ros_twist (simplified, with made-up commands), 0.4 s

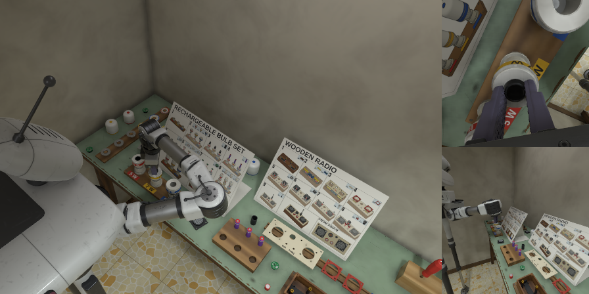R 580 105 111, 0 0 -100, -76 -65 0, 22. Base. Camera 35 -566 1199, 56 37 -74, 62 -78 7

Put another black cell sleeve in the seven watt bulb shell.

twist: {linear: {x: 0.000, y: 0.000, z: 0.000}, angular: {x: 0.00, y: 0.00, z: 0.00}}
gripper: {position: 0.034}
cmd_vel: {linear: {x: 0.000, y: 0.000}, angular: {z: 0.000}}
